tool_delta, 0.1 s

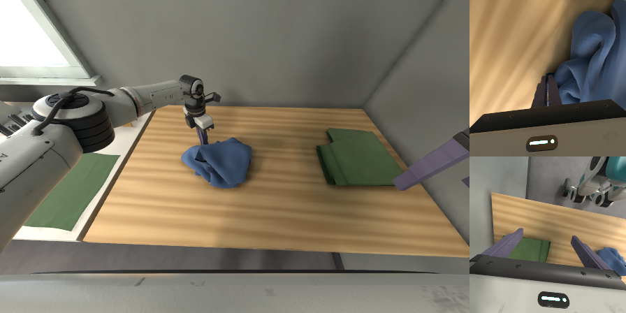R 387 264 144, 0 100 0, -100 0 0, 128. L -134 510 471, 1 100 0, 66 0 -75, 5. Base. Head 0 52. Camera 1327, 0 79 62, 100 0 0

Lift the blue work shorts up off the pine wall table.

R499500500 L499499495501500500501 B500500500 E499500
